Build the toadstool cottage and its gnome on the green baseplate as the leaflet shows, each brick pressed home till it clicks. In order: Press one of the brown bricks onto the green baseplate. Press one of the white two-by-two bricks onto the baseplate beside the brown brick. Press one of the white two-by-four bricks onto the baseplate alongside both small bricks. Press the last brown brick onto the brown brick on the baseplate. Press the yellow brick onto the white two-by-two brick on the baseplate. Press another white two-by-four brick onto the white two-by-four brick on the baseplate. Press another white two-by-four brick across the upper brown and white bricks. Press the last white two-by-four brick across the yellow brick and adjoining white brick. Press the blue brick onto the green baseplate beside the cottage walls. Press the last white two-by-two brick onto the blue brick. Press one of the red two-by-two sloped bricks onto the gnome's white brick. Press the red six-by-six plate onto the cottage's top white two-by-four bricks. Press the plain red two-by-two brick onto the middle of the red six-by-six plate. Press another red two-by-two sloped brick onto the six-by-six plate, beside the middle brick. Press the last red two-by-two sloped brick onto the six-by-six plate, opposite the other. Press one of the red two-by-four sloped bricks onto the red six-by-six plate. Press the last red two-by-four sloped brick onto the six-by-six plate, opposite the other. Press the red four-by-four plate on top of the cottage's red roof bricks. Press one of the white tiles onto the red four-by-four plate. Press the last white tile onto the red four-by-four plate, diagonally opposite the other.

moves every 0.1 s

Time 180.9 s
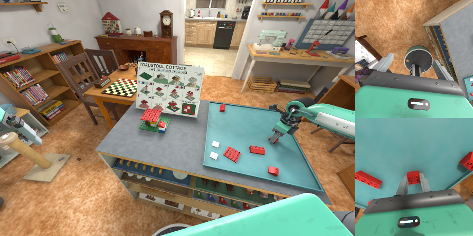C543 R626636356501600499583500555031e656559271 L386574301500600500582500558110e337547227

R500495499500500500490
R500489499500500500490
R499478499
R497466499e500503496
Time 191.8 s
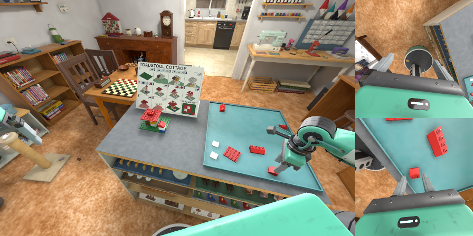C543 R602626315500600499554501584043e657568242 L386574302500600500582500558110e337547228

R506500496500501500500
hold
hold
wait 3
R499500499
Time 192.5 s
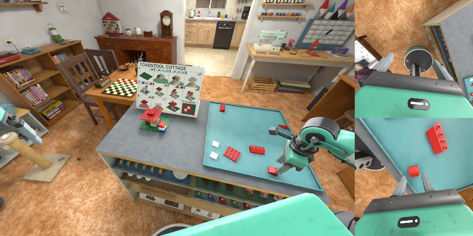C543 R603626314500600499555501584043e657569240 L386574302500600500582500558110e337547227

hold
R499499500
hold
hold
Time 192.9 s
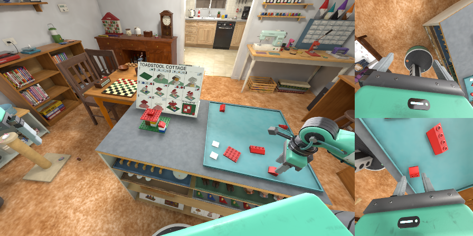C543 R603626314500600499555501584043e657568240 L386574302500600500582500558110e337547227

R500506499
R499512499
R499518499
R500520499e500499504
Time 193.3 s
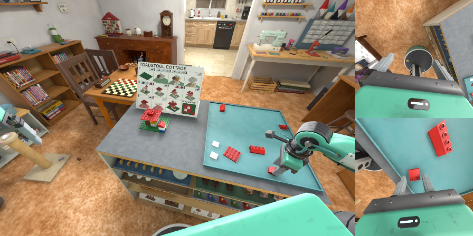C543 R602632314500600499555501584043e658567241 L386574302500600500582500558110e337547227

R500516499e500501503
R500509500e500502502
R500504499e500500501
R500501499
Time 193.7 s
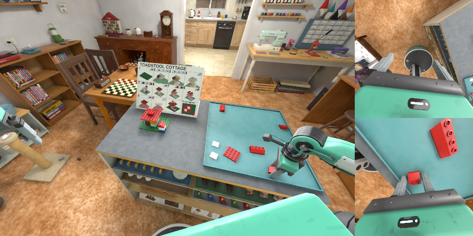C543 R602636314500600499555501584043e658568242 L386574302500600500582500558110e337547227

hold
hold
R500499499500501500460
R500499499500501500460
R500499499500500500463
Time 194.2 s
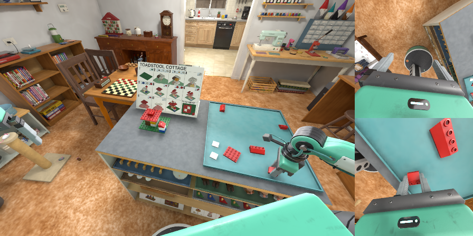C543 R602636314500600499556501583031e658568242 L386574302500600500582500558110e337547227

hold
R500495499
R500488499
R500476500
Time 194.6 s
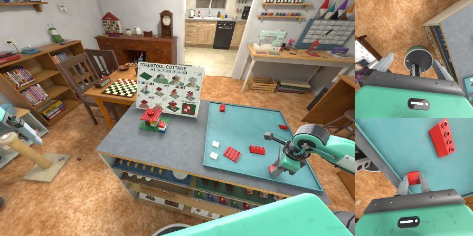C543 R602633314500600499556501583031e657568241 L386574302500600500582500558110e337547227

R498462500e500505500
R493455502500501500500e500503510
R486456507500502499500e502497525
R476462513500505499500e502490542
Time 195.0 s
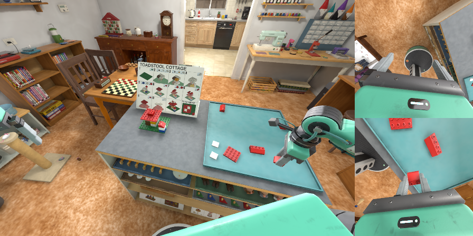C543 R598615317501600499558500582031e658569245 L386574302500600500582500558110e337547228

R467468520500508500500
R459476525500511500500
R451484529500514501500
R446490531500515501500
